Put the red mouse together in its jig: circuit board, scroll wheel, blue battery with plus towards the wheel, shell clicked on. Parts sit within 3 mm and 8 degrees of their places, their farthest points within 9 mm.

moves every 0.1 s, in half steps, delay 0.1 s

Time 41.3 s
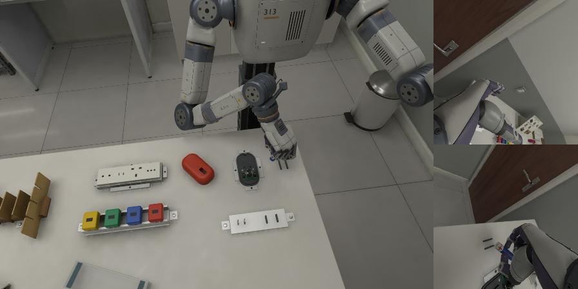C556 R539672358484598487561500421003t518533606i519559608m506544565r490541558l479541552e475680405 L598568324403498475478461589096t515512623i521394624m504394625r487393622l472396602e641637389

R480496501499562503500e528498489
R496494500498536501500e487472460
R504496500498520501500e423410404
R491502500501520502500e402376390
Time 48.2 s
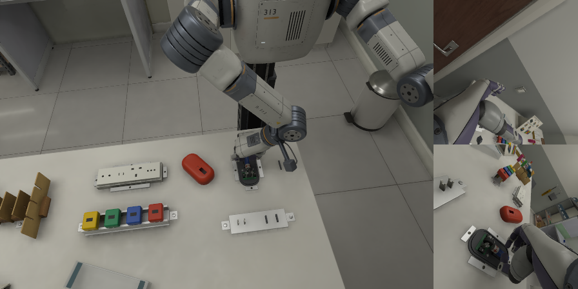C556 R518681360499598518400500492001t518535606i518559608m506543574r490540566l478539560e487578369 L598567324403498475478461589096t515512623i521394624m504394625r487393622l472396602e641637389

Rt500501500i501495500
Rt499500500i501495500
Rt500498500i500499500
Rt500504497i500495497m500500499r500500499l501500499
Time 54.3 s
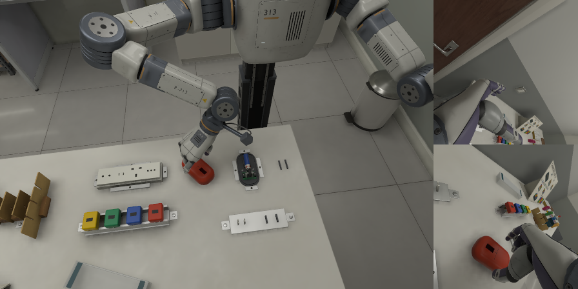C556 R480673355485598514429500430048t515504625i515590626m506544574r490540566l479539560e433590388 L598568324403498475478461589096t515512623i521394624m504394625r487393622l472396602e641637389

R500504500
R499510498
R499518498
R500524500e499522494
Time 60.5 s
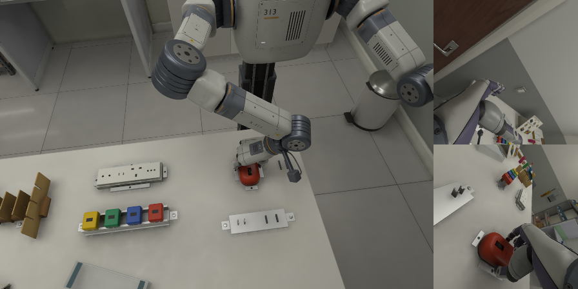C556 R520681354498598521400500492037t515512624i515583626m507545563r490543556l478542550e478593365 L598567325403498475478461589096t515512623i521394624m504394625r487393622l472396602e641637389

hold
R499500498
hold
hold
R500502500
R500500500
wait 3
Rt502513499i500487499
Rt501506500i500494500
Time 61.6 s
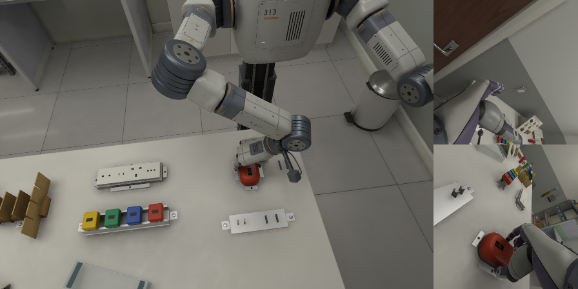C556 R519681354498598521400500492037t515512624i515583626m507545563r490543556l478542550e478593365 L598567324403498475478461589096t515512623i521394624m504394625r487393622l472396602e641637389

Rt499500500i501500500
Rt500498500i501502500
Rt500497500i501504500
Ri500503500
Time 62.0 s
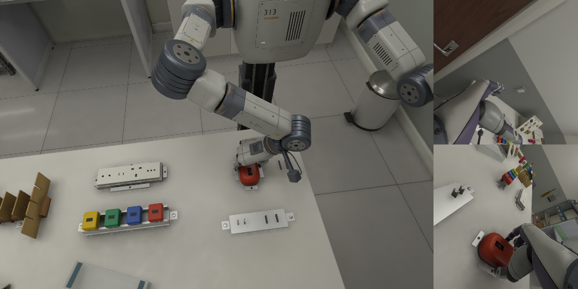C556 R519681354498598521400500492041t515509624i516586626m507545563r490543556l478542550e478593365 L598567324403498475478461589096t515512623i521394624m504394625r487393622l472396602e641637389

Rt500498500i500501500
Rt500498500m500499505r500498504l500498504
R498496501m500498507r500499503l501497504
R501486502498500501500i499500500m500499507r500498506l500499504
R505472502496500500500m500500506r500499504l501500502
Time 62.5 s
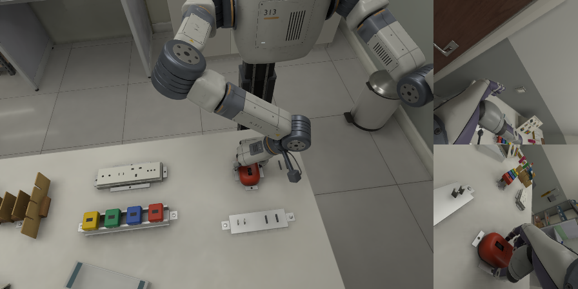C556 R519680354498598521400500492043t515507624i516587626m507543569r490542559l478540554e478592365 L598568324403498475478461589096t515512623i521394624m504394625r487393622l472396602e641637389

R514468502493500499500r500500504
R527472505488500499500r500500502l500500502
R537484507486500498500m500500501r500500502
R541492507484500499500r500500502l500500502
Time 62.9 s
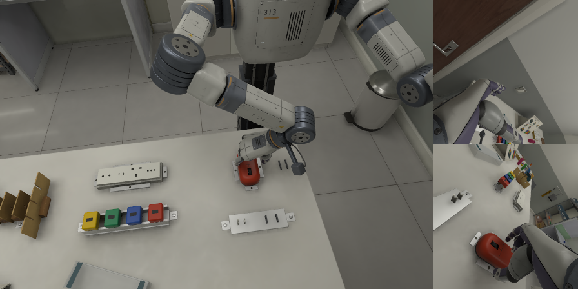C556 R523675355499599515400500492044t515506624i515587626m507543573r490541564l478540556e480589366 L598567324403498475478461589096t515512623i521394624m504394625r487393622l472396602e641637389

R533504504487500500500r500500502
R521514503493500499500l501500502
R512520501497500499500r500499501
R504522500
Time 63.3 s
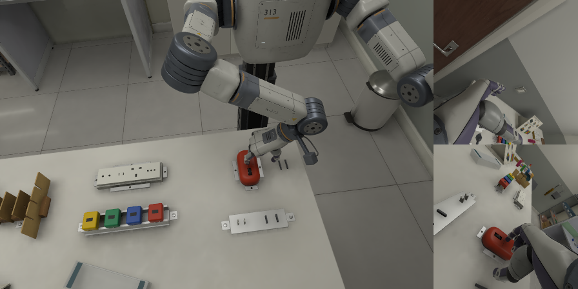C556 R529676355499600507400500492044t515506624i515587625m507543574r490541566l479540559e485590365 L598568324403498475478461589096t515512623i521394624m504394625r487393622l472396602e641637389

R500528500l500499501
R500534500i501497500
R500538500i502497501
R497538499i502495501
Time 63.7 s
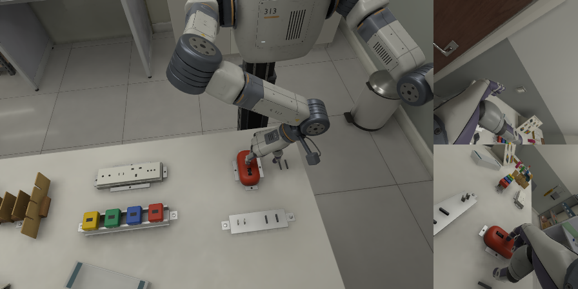C556 R530677355496600506400496492045t515506624i513591624m507543574r490540566l479539560e488591365 L598567326403498475478461590096t515512623i521394624m504394625r487393622l472396602e641637389

R496538500i503494502
R494538501504500489500i503492502
Ri504491502
Ri504490502
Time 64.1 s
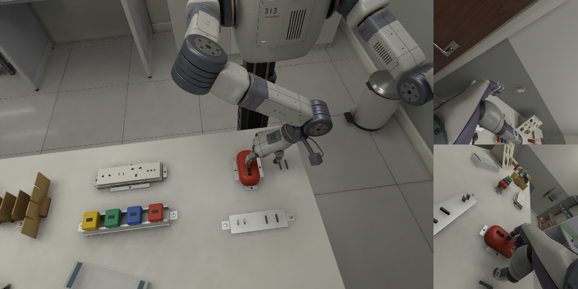C556 R530677355494600505401494492046t515506624i513592624m507543574r490540566l478539560e489591365 L599567326403498475478461590096t515512623i521394624m504394625r487393622l472396602e641637389

Ri504489502
R493536499i504488502
R494530496
R495522498i503488502
R496506500i503487501e477494502
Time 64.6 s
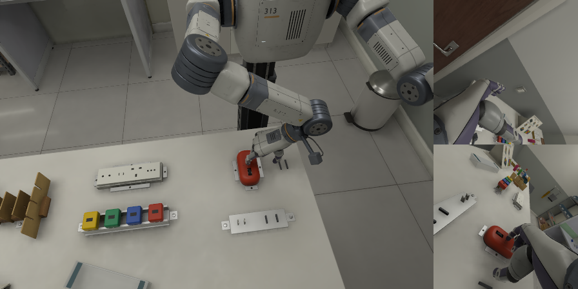C556 R530677355493600505401494492045t515506624i515590625m507543574r490540566l478539560e489591365 L598567326403498475478462590096t515512623i521394624m504394625r487393622l472396602e641637389

R493488503507500488500e471482505
R492466515511500490500e466474508
R489446528513500494500i500497500e474452515
R485440538516500497500i498507500e478442519
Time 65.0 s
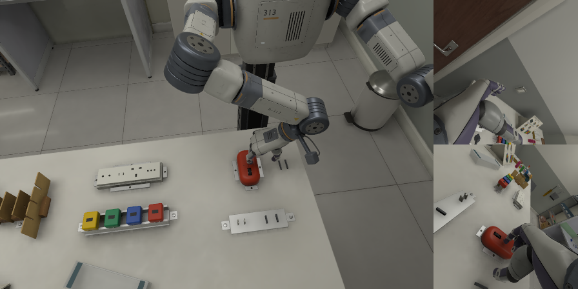C556 R528672357498599510400499492039t515506624i517578626m507543574r490540566l478539560e484585366 L598568324403499475478461589096t515512623i521394624m504394625r487393622l472396602e641637389

R484448541518500500500i498508499e488442521
R486464531513500500500i498507499e493456517
R491480518509500500500e499470512
hold
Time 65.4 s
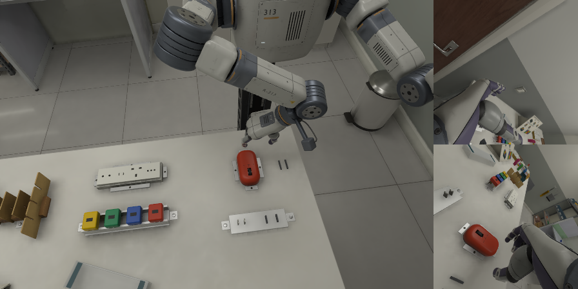C556 R526663365499598519400500492043t515506624i515586625m507543574r490540566l478539560e482575370 L598567325403498475478461589096t515512623i521394624m504394625r487393622l472396602e641636389

R498498501503500501500
hold
hold
hold
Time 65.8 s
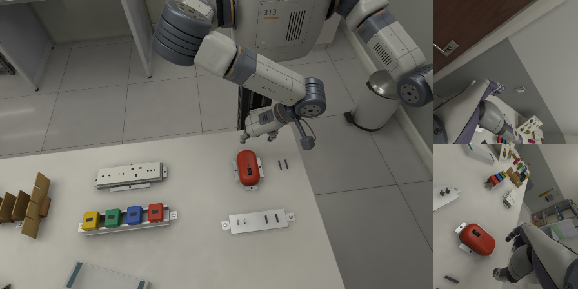C556 R525662365498598521400500492043t515506624i515587625m507543574r490540566l478539560e482575370 L598567324403498475478461589096t515512623i521394624m504394625r487393622l472396602e641637389

hold
hold
hold
hold
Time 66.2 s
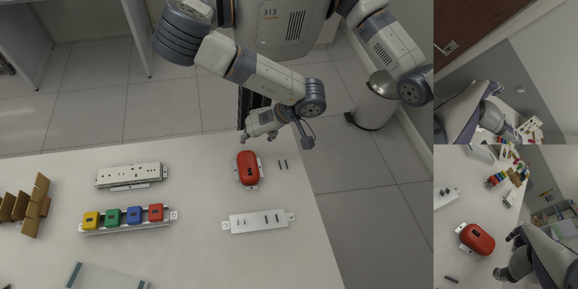C556 R525662365498598521400500492043t515506624i515587625m507543574r490540566l478539560e482575370 L598567324403498475478461589096t515512623i521394624m504394625r487393622l472396602e641637389

hold
hold
hold
hold
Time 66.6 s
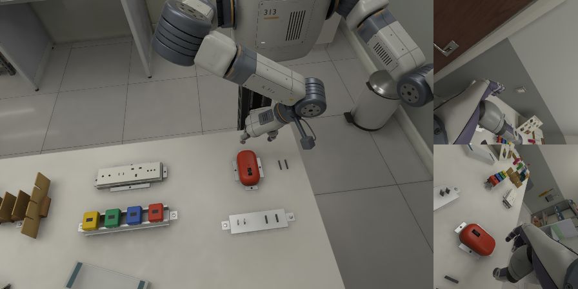C556 R525662365498598521400500492043t515506624i515587625m507543574r490540566l478539560e482575370 L598567324403498475478461589096t515512623i521394624m504394625r487393622l472396602e641637389

done
